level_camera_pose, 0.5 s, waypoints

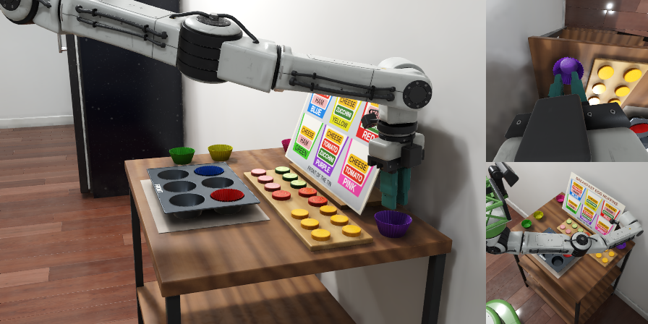R 285 372 935, 7 100 5, -85 9 -52, 19. Base. Camera 442, 0 31 95, 100 0 0
R571593484507600505415509448019 B500500500

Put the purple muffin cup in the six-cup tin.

R571602484507600505415509448019
